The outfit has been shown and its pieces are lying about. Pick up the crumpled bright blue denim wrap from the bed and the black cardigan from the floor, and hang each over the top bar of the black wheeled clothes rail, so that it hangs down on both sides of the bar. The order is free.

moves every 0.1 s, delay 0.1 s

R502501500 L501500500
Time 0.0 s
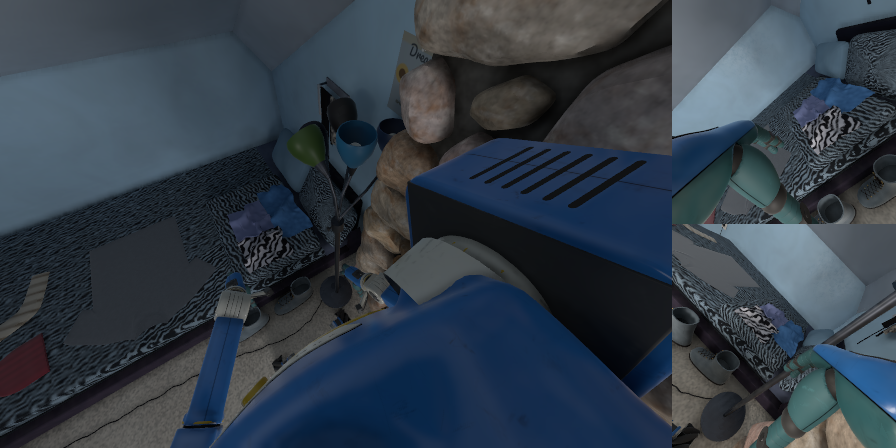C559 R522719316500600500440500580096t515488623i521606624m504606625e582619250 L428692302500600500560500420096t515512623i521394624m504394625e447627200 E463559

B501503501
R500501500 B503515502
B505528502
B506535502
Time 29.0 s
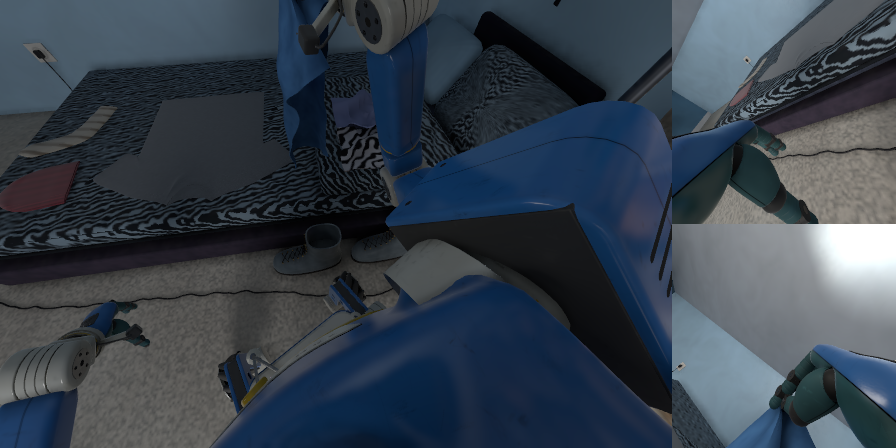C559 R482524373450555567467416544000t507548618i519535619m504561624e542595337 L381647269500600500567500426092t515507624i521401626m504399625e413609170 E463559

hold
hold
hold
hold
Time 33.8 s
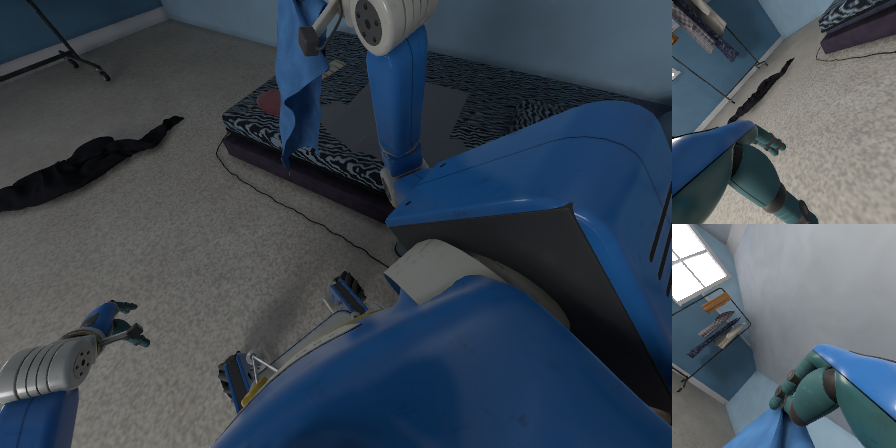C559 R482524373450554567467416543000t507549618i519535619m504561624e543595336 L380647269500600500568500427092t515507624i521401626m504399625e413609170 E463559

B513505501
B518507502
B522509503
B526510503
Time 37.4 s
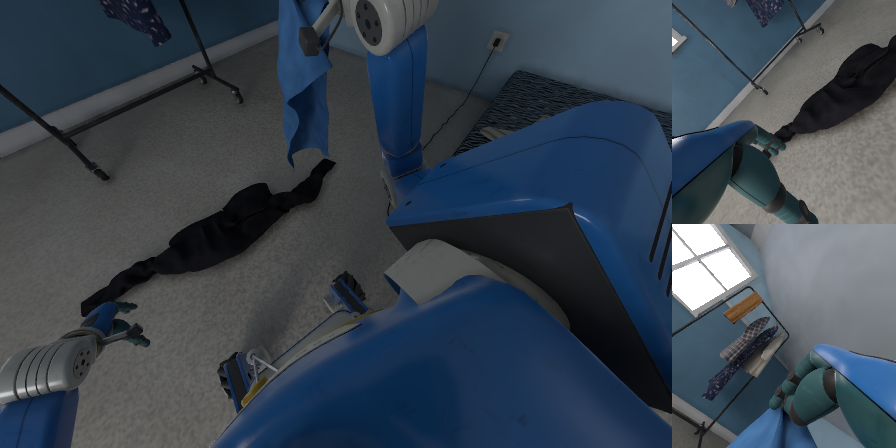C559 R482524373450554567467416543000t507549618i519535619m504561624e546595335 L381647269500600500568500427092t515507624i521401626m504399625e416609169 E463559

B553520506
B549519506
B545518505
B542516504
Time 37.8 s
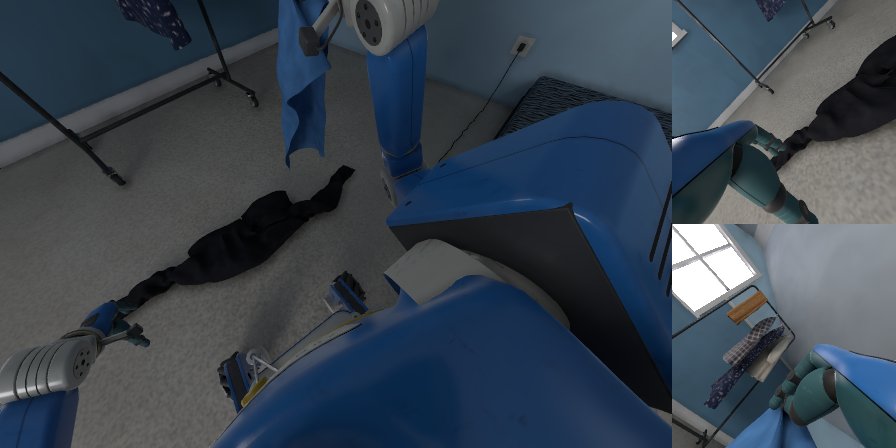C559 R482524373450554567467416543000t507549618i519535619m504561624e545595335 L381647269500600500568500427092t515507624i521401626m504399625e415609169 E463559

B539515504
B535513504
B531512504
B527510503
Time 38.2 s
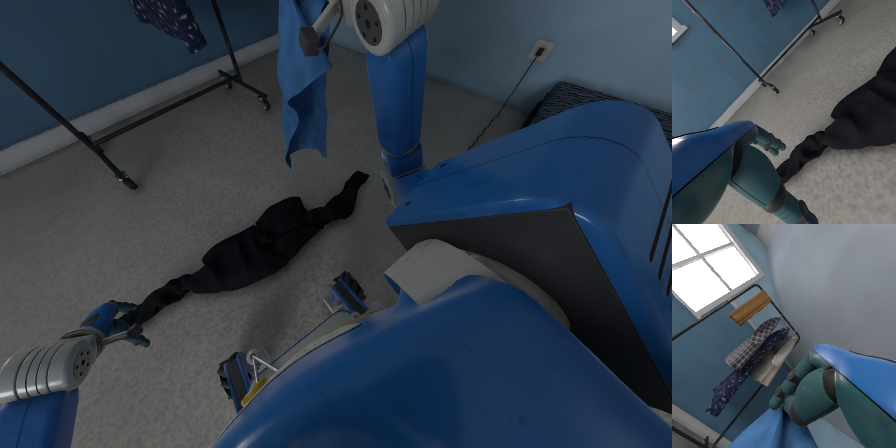C559 R482524373450554567467416543000t507549618i519535619m504561624e543595336 L381647269500600500568500427092t515507624i521401626m504399625e413609170 E463559

B523509502
B518507502
B514505502
B509503501
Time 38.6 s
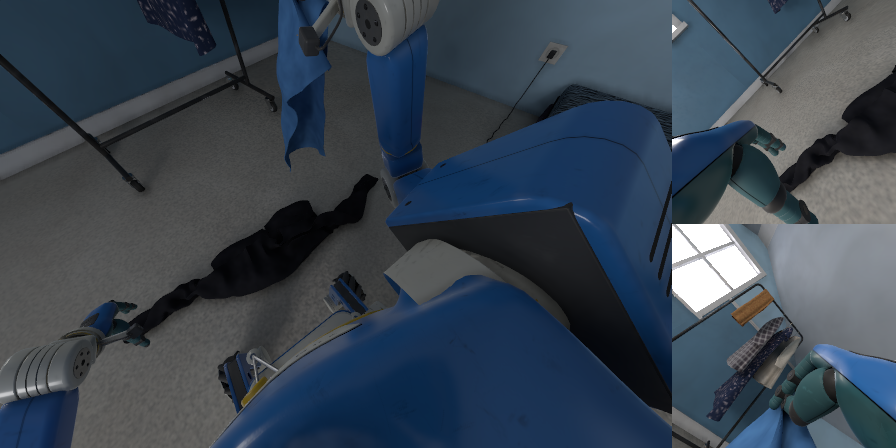C559 R482524373450554567467416543000t507549618i519535619m504561624e543595336 L381647269500600500568500427092t515507624i521401626m504399625e413609170 E463559

B505502500
hold
hold
hold
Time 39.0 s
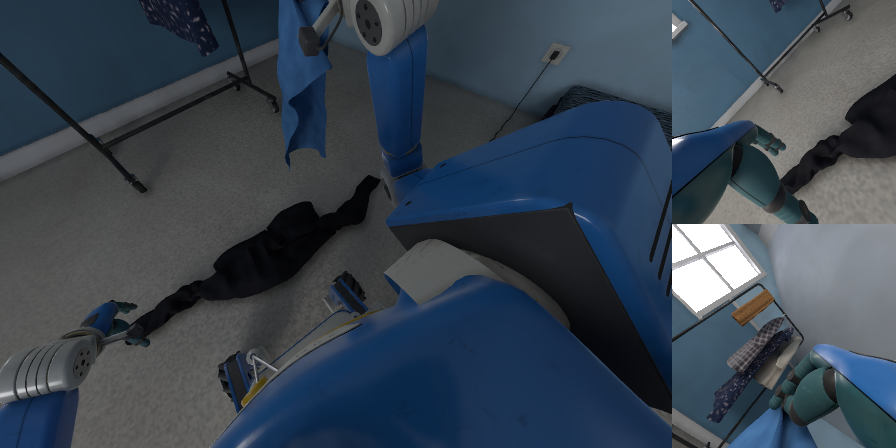C559 R482524373450554567467416543000t507549618i519535619m504561624e543595336 L381647269500600500568500427092t515507624i521401626m504399625e413609170 E463559

hold
hold
hold
hold
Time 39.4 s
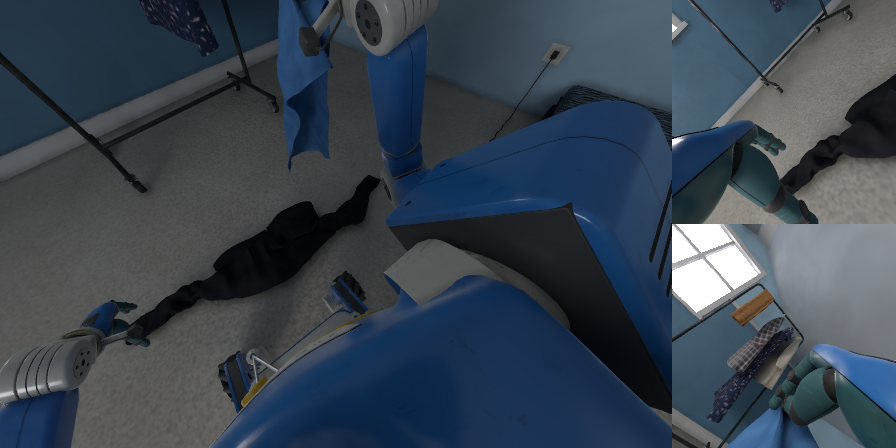C559 R482524373450554567467416543000t507549618i519535619m504561624e543595336 L381647269500600500568500427092t515507624i521401626m504399625e413609170 E463559

hold
hold
hold
hold
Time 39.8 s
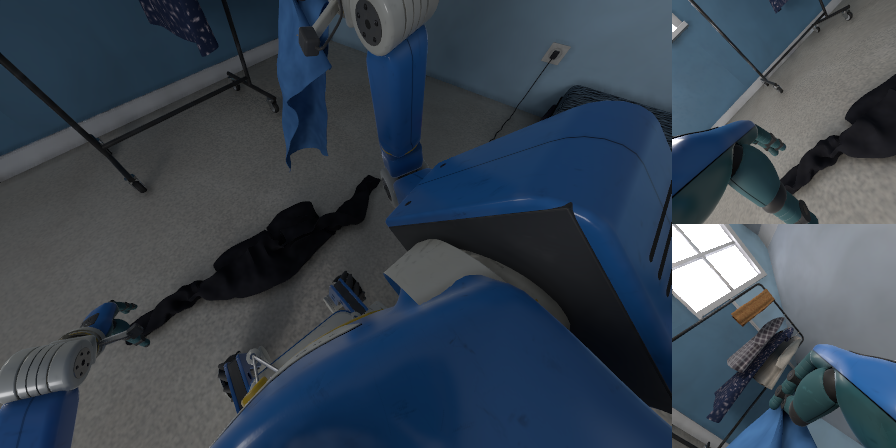C559 R482524373450554567467416543000t507549618i519535619m504561624e543595336 L381647269500600500568500427092t515507624i521401626m504399625e413609170 E463559

hold
hold
hold
hold
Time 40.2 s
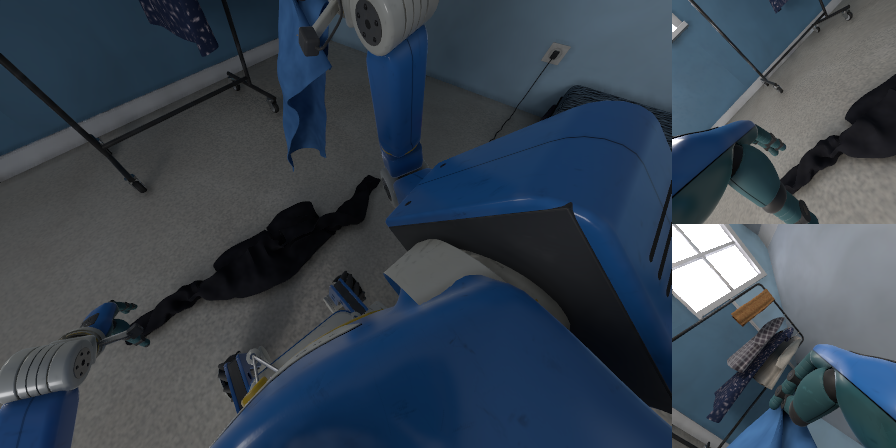C559 R482524373450554567467416543000t507549618i519535619m504561624e543595336 L381647269500600500568500427092t515507624i521401626m504399625e413609170 E463559

hold
hold
hold
hold
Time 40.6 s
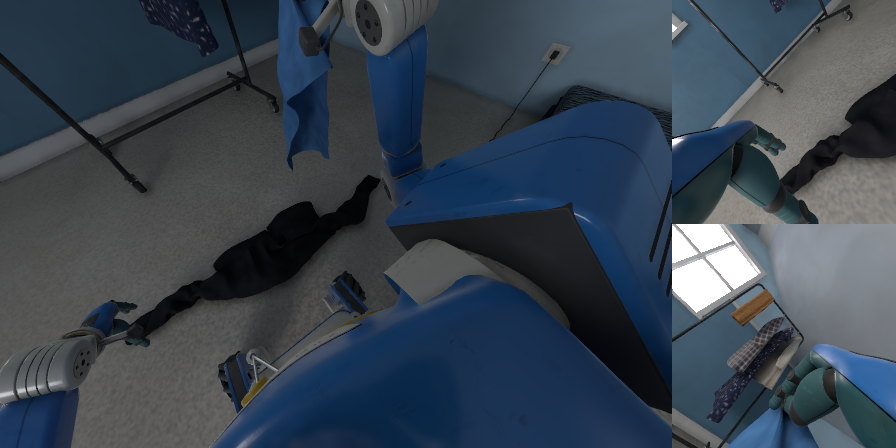C559 R482524373450554567467416543000t507549618i519535619m504561624e542595336 L381647269500600500568500427092t515507624i521401626m504399625e413609170 E463559

hold
hold
hold
hold
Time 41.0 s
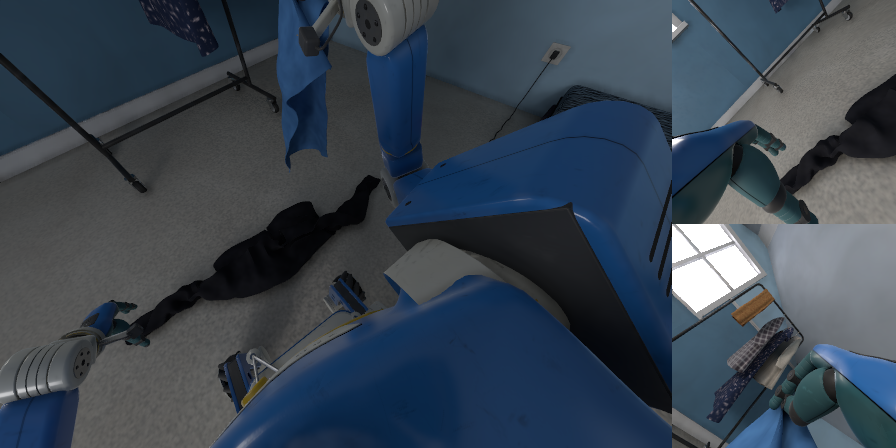C559 R482524373450554567467416543000t507549618i519535619m504561624e542595336 L381647269500600500568500427092t515507624i521401626m504399625e413609170 E463559

hold
hold
hold
hold
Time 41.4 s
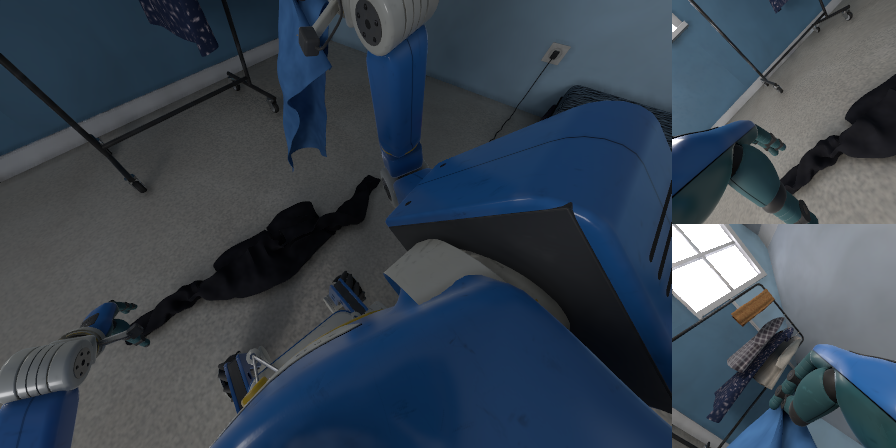C559 R482524373450554567467416543000t507549618i519535619m504561624e543595336 L381647269500600500568500427092t515507624i521401626m504399625e413609170 E463559

hold
L501500501
L502505508500501500500
L505512517500502500500
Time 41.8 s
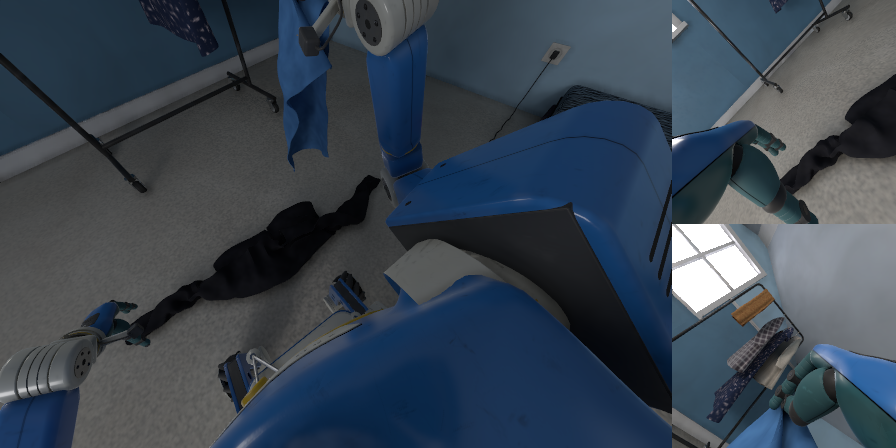C559 R482524373450554567467416543000t507549618i519535619m504561624e542595336 L381647270500600500568500427092t515507624i521401626m504399625e413609170 E463559

L507519526500503500500
L509524532500503500500
L510528538501504500500
L511531541501504500500
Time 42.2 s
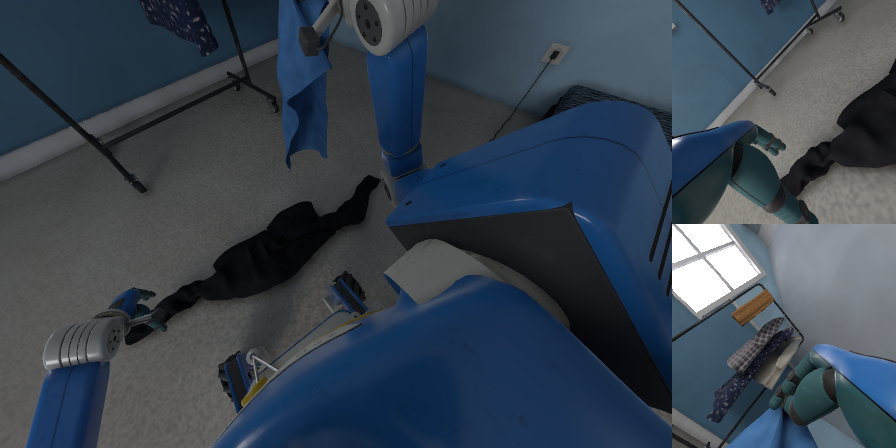C559 R482524373450554567467416543000t507549618i519535619m504561624e543595336 L384656280500600499565499424092t515507624i521401626m504399625e414613178 E463559

L512533542501504501500
L512534541500504501500
L511534538500504500500
L509535532501503500500
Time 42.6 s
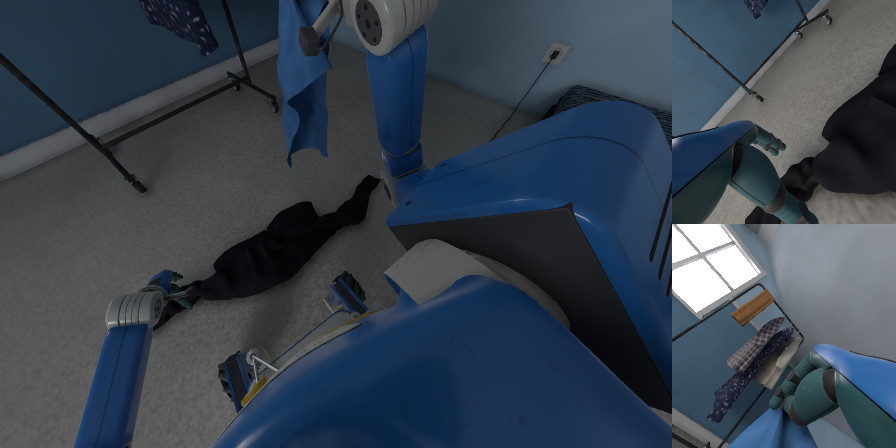C559 R482524373450554567467416543000t507549618i519535619m504561624e542595336 L389672299500600499560499420092t515507624i521401626m504399625e417619197 E463559

L506537523501502500500
L504538515
L502538508500501501500
L501536503
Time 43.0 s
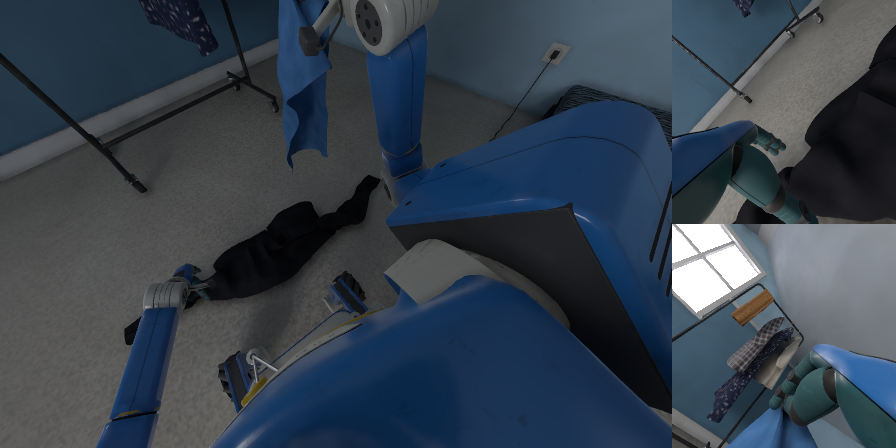C559 R482524373450554567467416543000t507549618i519535619m504561624e542595336 L391685306500600499558499419092t515507624i521401626m504399625e419620204 E463559

L500532501
L500527500501500500500
L500522500
L500519499
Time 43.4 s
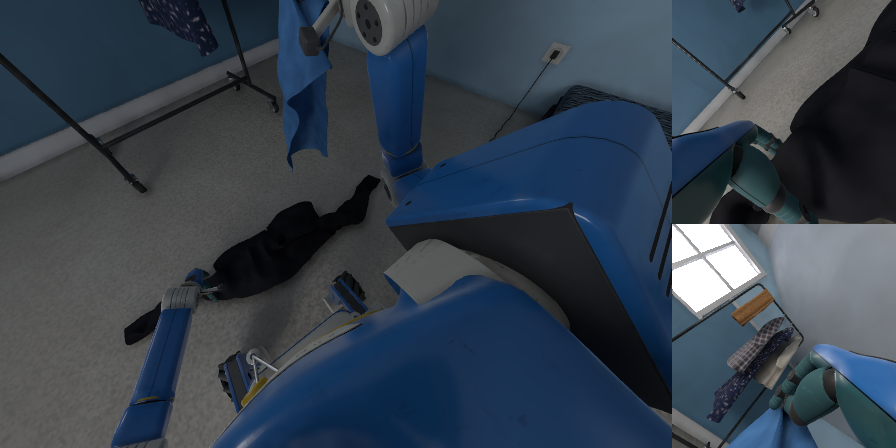C559 R482524373450554567467416543000t507549618i519535619m504561624e542595336 L391698306500600500558500418092t515507624i521401626m504399625e422621209 E463559

L501515500
L501513500
L500510500t500499500i500496499
L500508500t500495501i500498499m500502500
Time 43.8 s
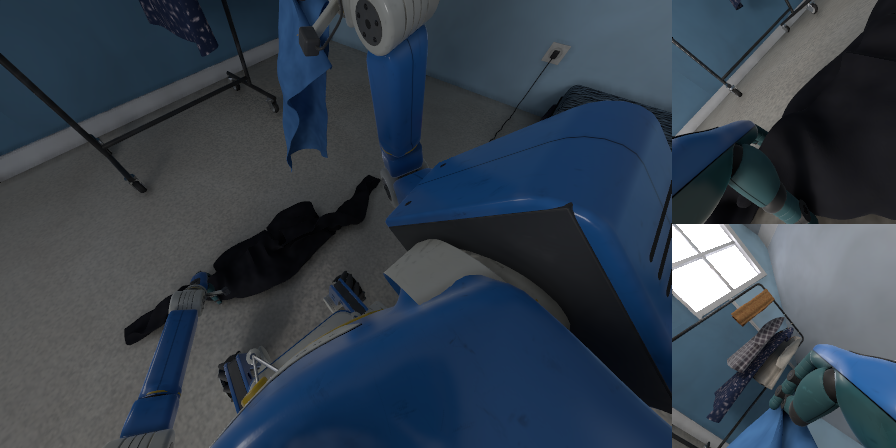C559 R482524373450554567467416543000t507549618i519535619m504561624e542595336 L391705306500600500558500419092t515507624i521401626m504399625e424622212 E463559

Lt500491502i500502500m500503500
Lt500502500i500500499m500498500
hold
Lt500503499
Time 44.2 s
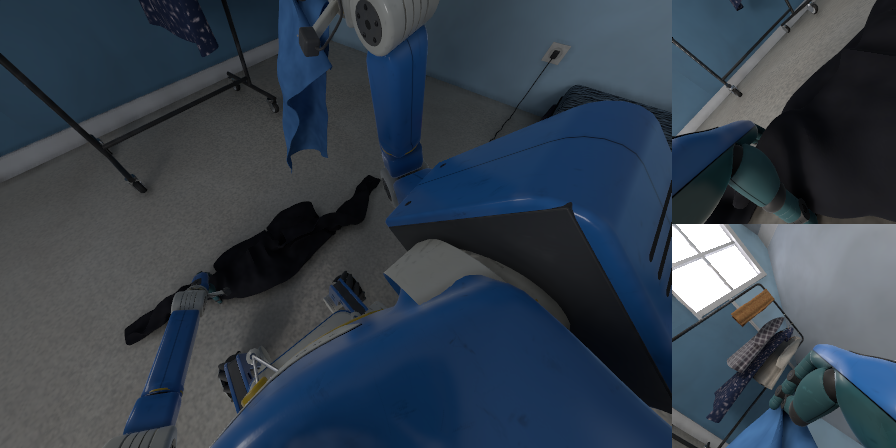C559 R482524373449554567467416543000t507549618i519535619m504561624e542595336 L390705307499600501558501419091t515506625i521400625m504400625e424622213 E463559

Lt500503499i500499500
L500503498t500497500i500507501m500505501
L500504498t500495500
L500505498i500505500m500506500
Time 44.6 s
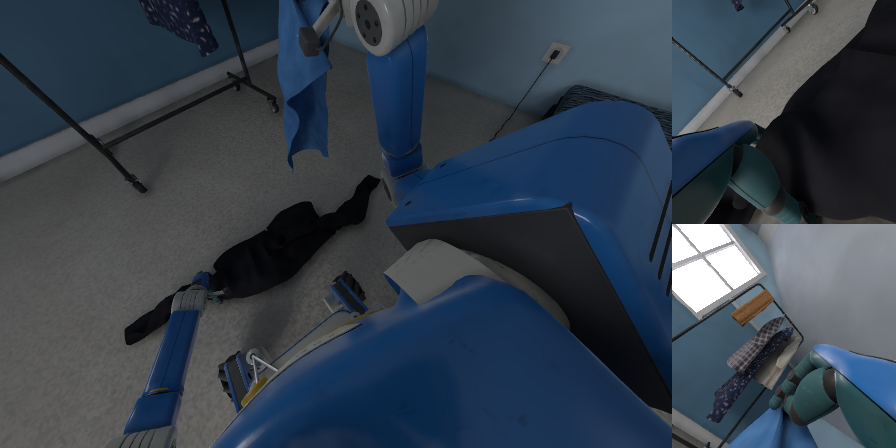C559 R482524373449554567467416543000t507549618i519535619m504561624e542595336 L390705307499600501558502418090t515506624i521403626m504401625e424622213 E463559

Lt500494500i500503499
Lt500493501i500503500m500506501
Lt500492501i500505500m500506501
Lt500492501i500506500
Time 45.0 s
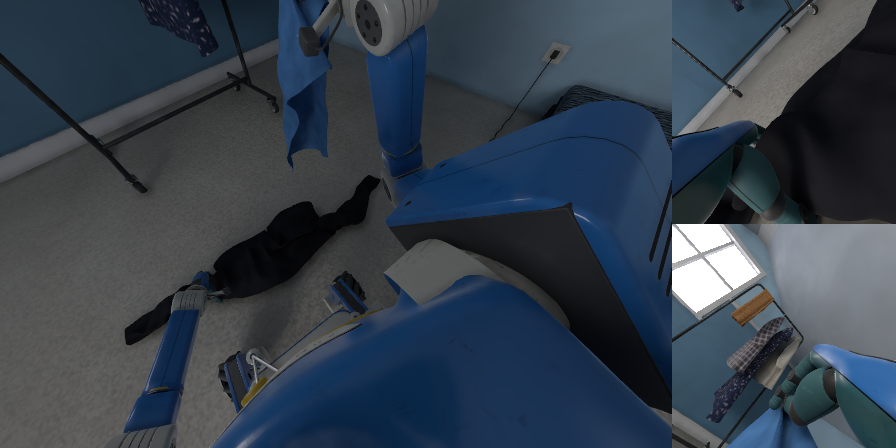C559 R482524373449554567468416543000t507549618i519535619m504561624e542595336 L390706307499600501558502418085t515505624i521408625m504402625e424622214 E463559

hold
Li500505500
Lt500493500i500506500
Li500506500m501501500
Lt501493500i500506500
Lt501492500i500506500
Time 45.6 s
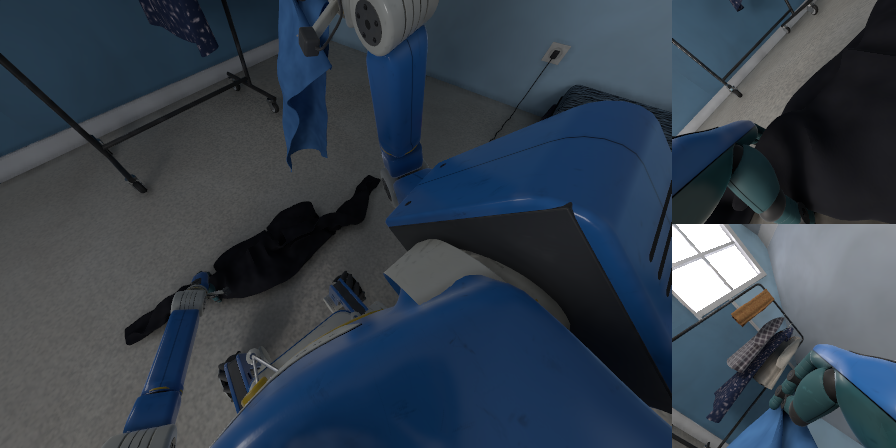C559 R482524373449554567468416543000t507549618i519535619m504561624e542595336 L390705307499600501558501418077t515501624i521415625m504403625e424622214 E463559

hold
Lt500492501
Lt500492501
hold
